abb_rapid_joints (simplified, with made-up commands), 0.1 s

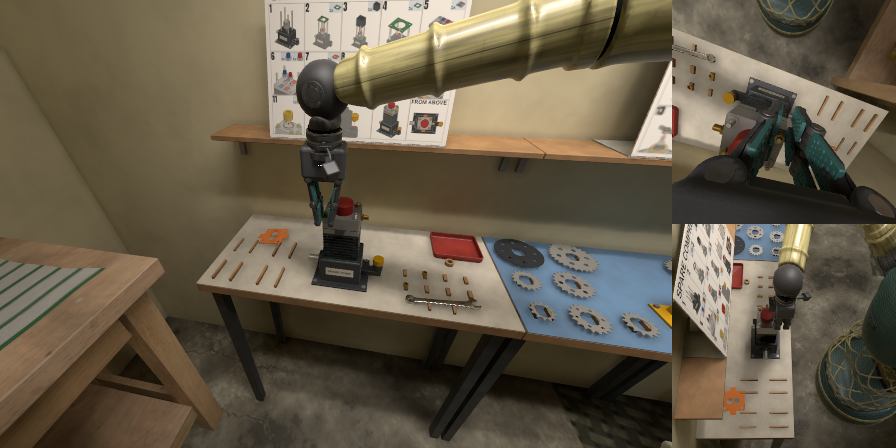R joints 139 24 64 110 -48 -75 76, 592 33 220, 0 1 -100, 10 99 1, 15. Torso joints 443. Camera 139 1 509, 82 2 -57, 2 -100 0
MoveAbsJ [138.8,23.9,63.9,109.8,-48.4,-75.0,75.6], v10, fine, tool0;
g_MoveTo 14.5;
Set_torso [442.8];

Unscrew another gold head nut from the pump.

MoveAbsJ [142.0,21.3,59.9,109.1,-45.2,-72.0,93.5], v200, fine, tool0;
g_MoveTo 27.2;
